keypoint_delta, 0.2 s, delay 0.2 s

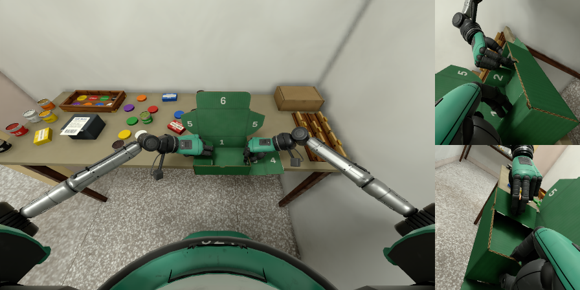R 126 529 317, -28 96 -4, -94 -27 22, 0, tips 13 41 122, 17 52 125, 7 45 62, -10 43 56, -22 42 51. L -70 506 339, 19 89 40, -98 21 2, 52, tips 15 -14 125, 24 -82 125, 6 -80 125, -10 -40 66, -21 -40 60. Base. Head 0 49. Camera 1346, 0 80 60, 100 0 0

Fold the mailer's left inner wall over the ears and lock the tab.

R501511500504500495495498497t506524488i506470484m500500500r500500500l500499500 L531523495459481514431516515t500492499i501502500m500503500r500500498l500500499 B500500500 E499500
